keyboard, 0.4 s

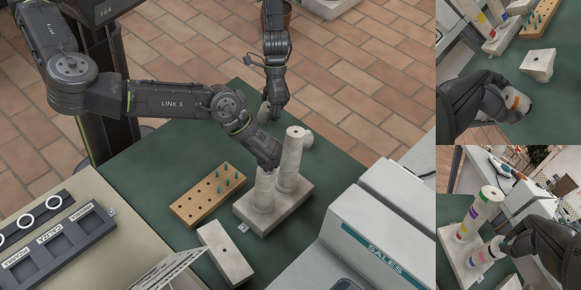R 109 856 644, 5 100 -2, 92 -5 -38, 0, tips 13 31 105, 14 49 106, 5 37 57, -9 35 51, -18 34 46. L 145 1020 975, -15 98 12, -28 -16 95, 51, tips 13 -7 104, 20 -70 105, 5 -71 105, -8 -34 56, -18 -32 50. Base. Camera 1067, 0 77 63, 100 0 0

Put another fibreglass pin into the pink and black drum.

R> z6 thumb 0 -5 0 index -1 4 0 L> x13 thumb -1 -5 0 index 0 7 0 middle 0 7 0
